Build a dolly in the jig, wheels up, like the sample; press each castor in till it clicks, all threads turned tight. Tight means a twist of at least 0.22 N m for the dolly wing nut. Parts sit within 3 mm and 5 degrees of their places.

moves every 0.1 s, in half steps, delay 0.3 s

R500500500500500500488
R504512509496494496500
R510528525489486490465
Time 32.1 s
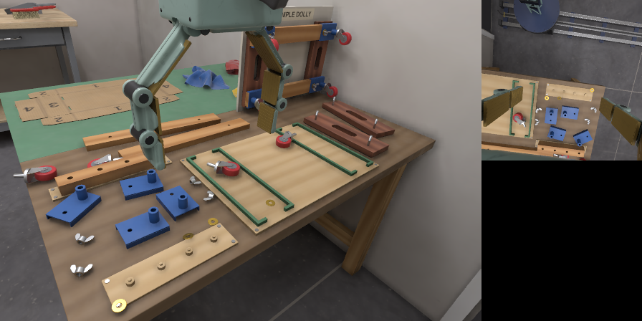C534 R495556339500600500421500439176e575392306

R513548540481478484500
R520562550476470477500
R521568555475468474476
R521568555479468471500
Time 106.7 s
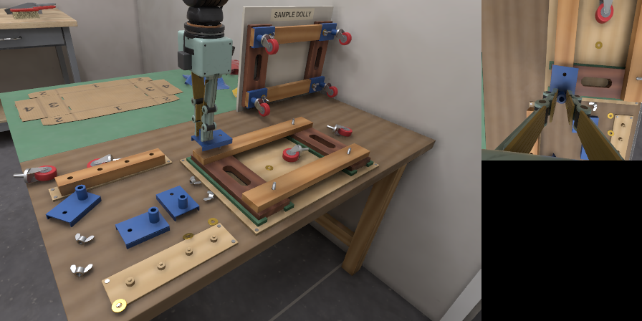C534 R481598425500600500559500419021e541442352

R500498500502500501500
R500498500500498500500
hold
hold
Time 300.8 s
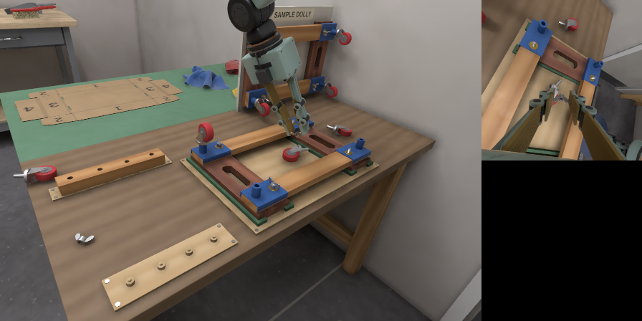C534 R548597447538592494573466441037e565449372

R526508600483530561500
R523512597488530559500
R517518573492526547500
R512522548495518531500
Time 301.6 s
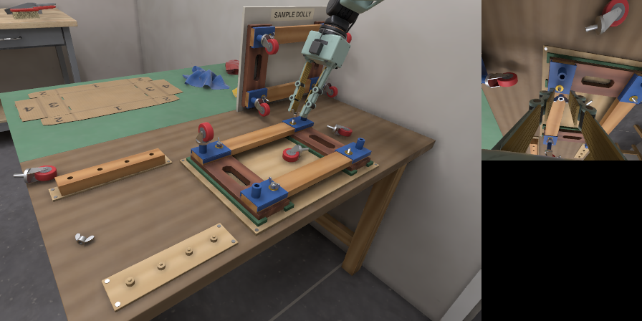C534 R557599483468590471563497422037e604480399

hold
R500504500
R500510500
R500512500
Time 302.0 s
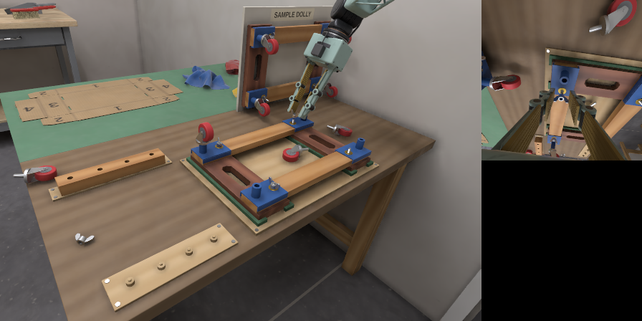C534 R557600484464589473561500421037e605480399

R500510500
R500510500
R500512500
R500516500
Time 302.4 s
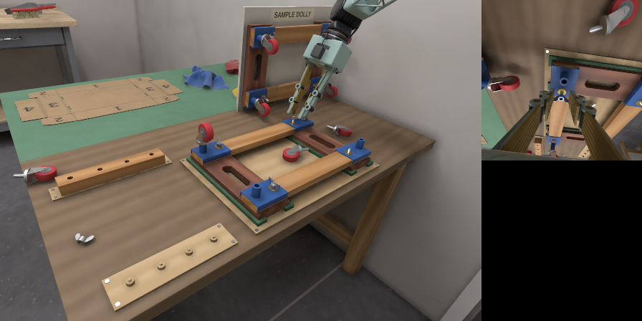C534 R557602484464589472561500421037e605482399

R500500500
R498500499
hold
hold
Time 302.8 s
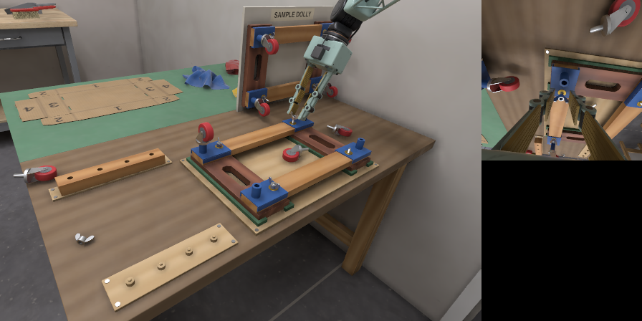C534 R557602484464589472561500421037e605483400

hold
hold
hold
R501498498
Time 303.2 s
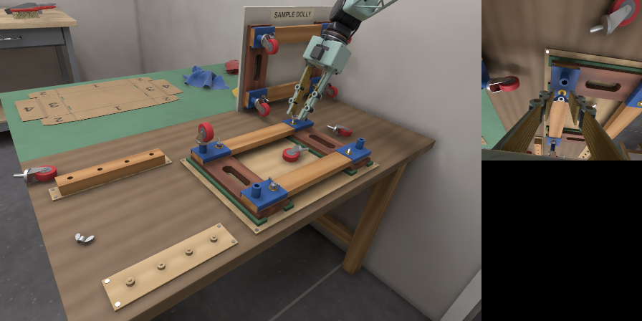C534 R557602484465589472561500421037e605482399

R503500499
R503504499
R500510500
R500514500
R500500500500500500500
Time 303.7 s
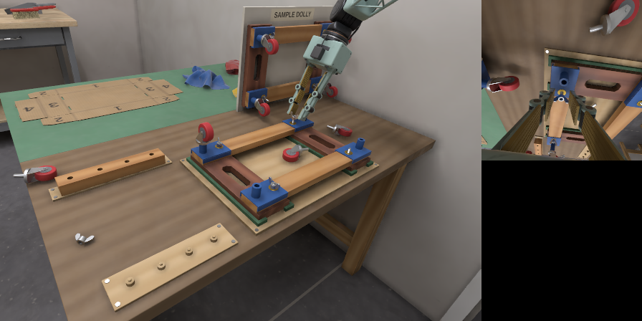C534 R557602484464589472561500421037e605482399

hold
hold
hold
hold
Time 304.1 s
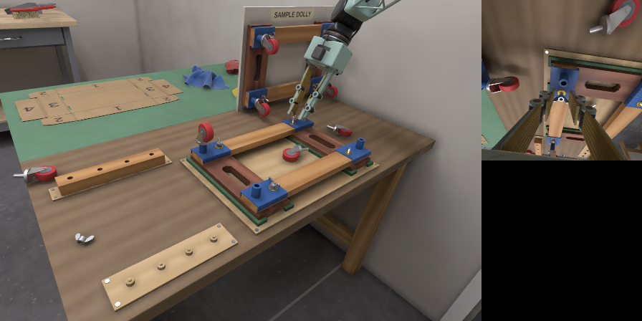C534 R557603484464589472561500421037e606482400

hold
R500502500
R500504500497500501500
R499504502
hold
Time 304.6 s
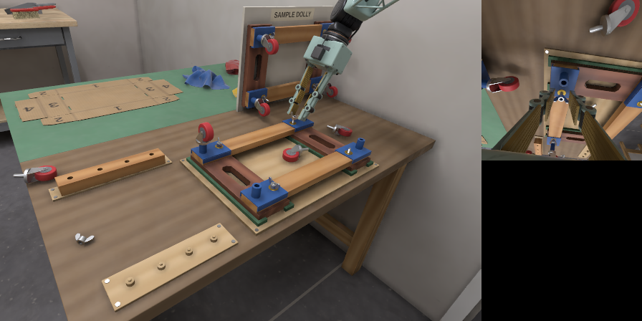C534 R557602484464589472561500421037e605482399

hold
R498498499
hold
R501500498
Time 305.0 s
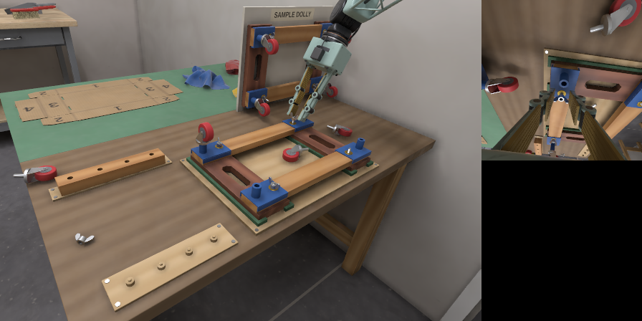C534 R557603484464589471561499421037e605484400

hold
R503500499
R502500501
R502500501
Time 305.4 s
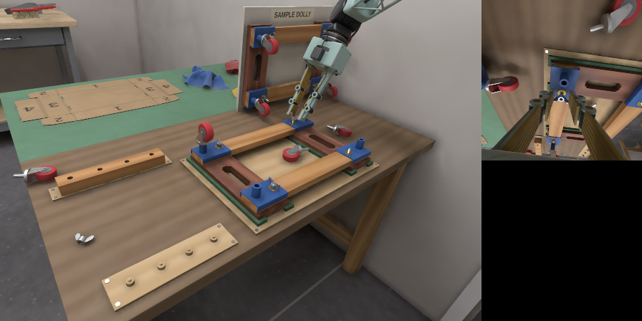C534 R557603484464589471561499421037e605483400

R501500503
hold
R499500502
hold
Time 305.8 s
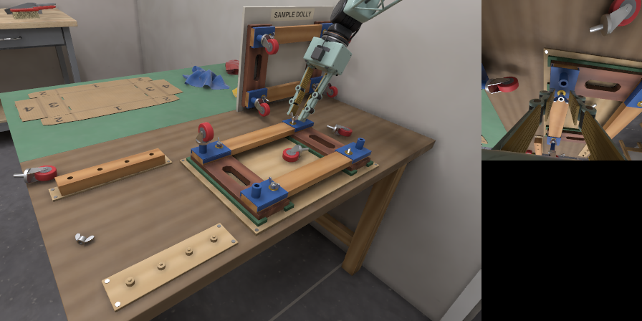C534 R557603484464589471561499421037e605484400

hold
R500500500
hold
hold
hold
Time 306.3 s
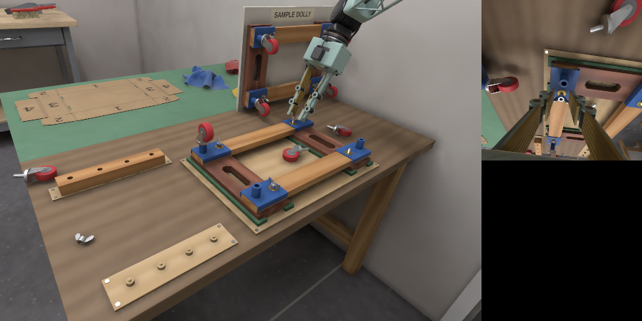C534 R557603484464589471561499421037e605484400

R500504500
R500508500
R500510500
R500508500
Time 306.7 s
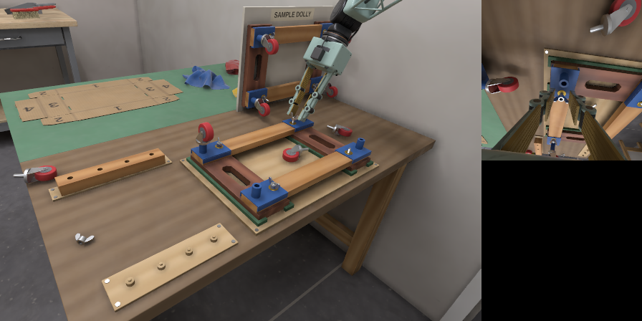C534 R557603484464589471561499421037e605484400

hold
hold
R500500500
hold
hold
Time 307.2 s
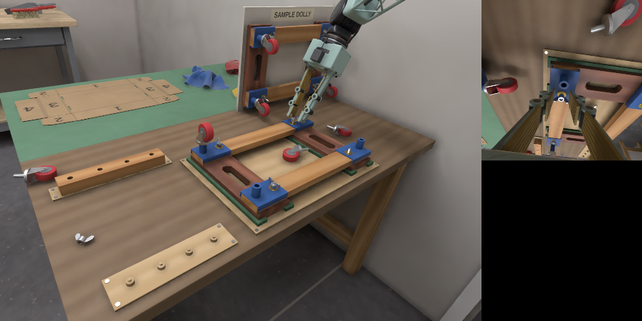C534 R557604484464589471561499421037e605485400

hold
R500500500500500500515
hold
hold
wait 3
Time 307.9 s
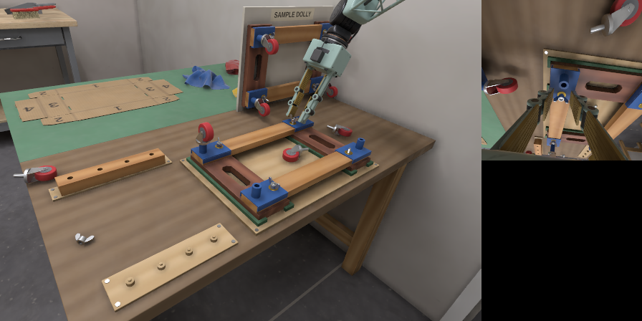C534 R557605484464589471561499421050e605485400

R500482500
R499464502504500496477
R496458507516500481500
R493466510526500466460
R491482513531500455460
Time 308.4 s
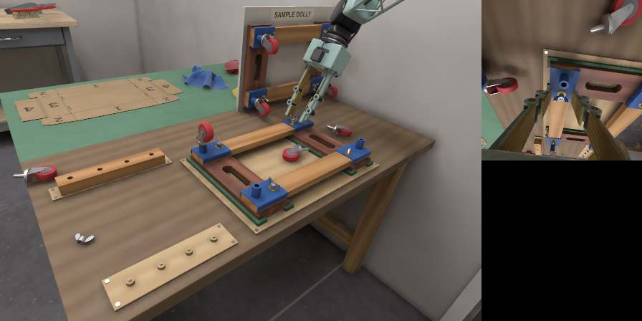C534 R557603484464589471561499421052e605484400

R493500514533500456464
R492516512526500466500
R497522505519500476500
R513530493
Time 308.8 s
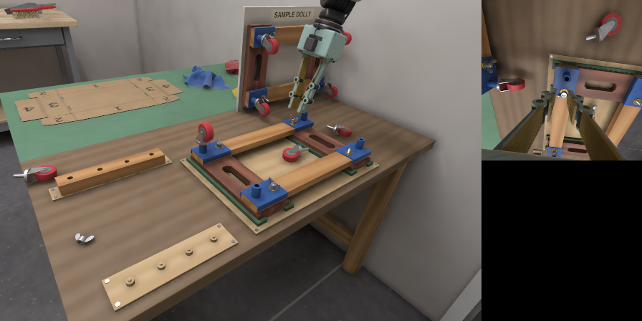C534 R556596486482597486561500420022e596466393

R528530476
R528516462
R512504454
R491500455
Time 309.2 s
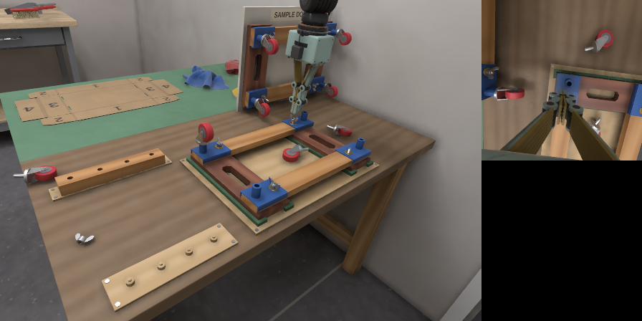C534 R557602486499600500561500420000e588459387

R475500461
R460502469
R452500485
R453500505
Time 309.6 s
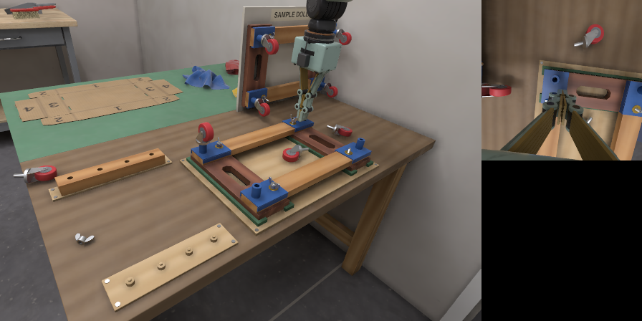C534 R558603477499600501560501420000e587451383

R460500522
R470500537
R484502546
R507502548
